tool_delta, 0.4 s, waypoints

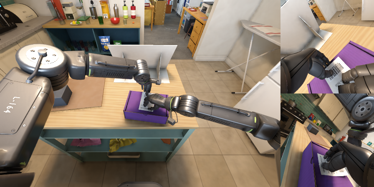R 38 461 335, -41 89 20, -71 -45 53, 11, tips 13 28 105, 18 52 105, 4 52 105, -11 52 102, -24 54 92. L 42 453 428, 1 98 -18, -29 -17 -94, 16, tips 12 -25 105, 17 -54 105, 4 -54 105, -10 -54 102, -23 -56 92. Base. Head 0 47. Camera 1413, 0 73 68, 100 0 0

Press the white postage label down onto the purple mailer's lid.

R500498503500500500514t499487502i500500500m500499500l500500500 L496475495500500500501t500500500i500499500m500500500r500500500l500500500 B500500500
